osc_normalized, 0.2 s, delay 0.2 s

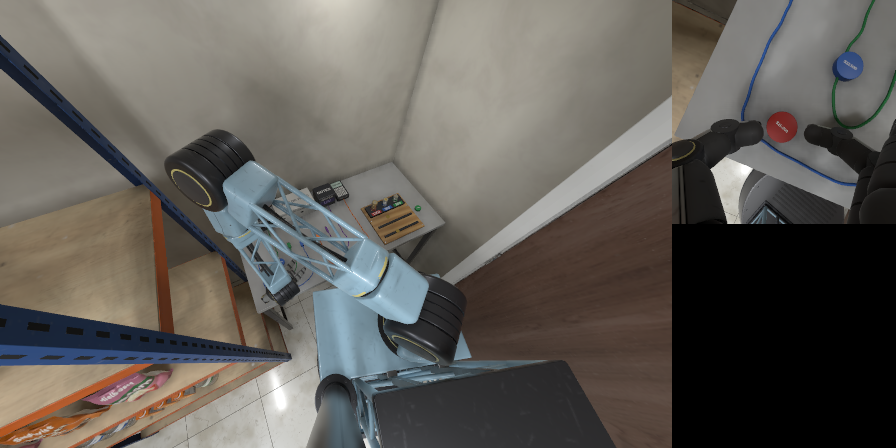R 334 408 827, 36 26 -90, 63 -77 3, 43, tips 0 -34 158, 30 124 157, 0 32 160, -30 124 157. Base. Camera 8 194 1827, 52 -8 -85, -14 -99 0

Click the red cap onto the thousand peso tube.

[0.007, 0.005, -0.029, 0.000, 0.000, 0.000, 0.43, 0.000, 0.000, 0.000, 0.000, 0.000, 0.000, 0.000, 0.000, 0.000, 0.000, 0.000, 0.000, 0.000, 0.000, 0.000]
